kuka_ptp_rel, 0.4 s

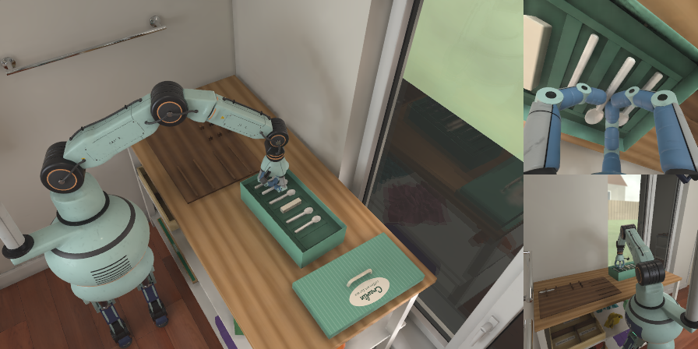R joints 109 60 65 8 58 -116, -241 -608 88, 0 1 -100, 100 4 0, 5, tips 0 -15 133, 6 6 133, -6 6 132. Torso joints 281. Base. Camera -1107 -31 1274, 58 -35 -73, -52 -85 0

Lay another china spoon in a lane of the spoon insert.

PTP_REL {A1 -0.04, A2 1.16, A3 -0.32, A4 0.21, A5 -0.67, A6 -0.17}
GRIP(0.0)
